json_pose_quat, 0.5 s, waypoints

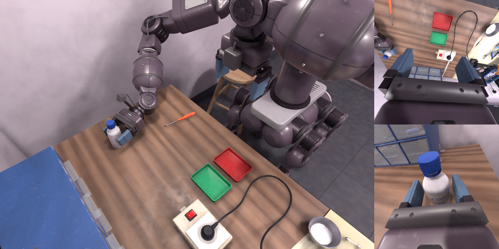R 869 -201 771, 97 22 -12, 22 -97 0, 64. L 628 100 1063, 0 0 -100, 0 100 0, 94. Camera 995 357 1405, -42 -51 -75, -76 64 -2
{"right": {"position": [0.869, -0.201, 0.771], "rotation": [0.076, -0.743, -0.083, -0.660], "gripper": 0.064}, "left": {"position": [0.628, 0.100, 1.063], "rotation": [0.000, 0.000, 1.000, 0.000], "gripper": 0.094}}

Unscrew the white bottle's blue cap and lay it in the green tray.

{"right": {"position": [0.869, -0.202, 0.770], "rotation": [0.075, -0.743, -0.082, -0.660], "gripper": 0.037}}
